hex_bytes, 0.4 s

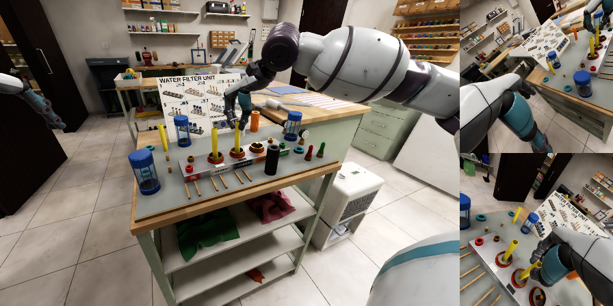R 28 226 555, 1 100 2, -67 -1 74, 8, tips 21 43 153, 34 71 155, 8 72 154. L -445 166 343, 1 100 1, -14 1 -99, 119, tips 21 14 152, 30 -130 154, 6 -130 154. Camera 392, 0 52 85, 100 0 0

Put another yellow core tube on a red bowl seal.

80780386F800800800FFF800800800800800800800800800800801800800800800000800800800800800800800800800
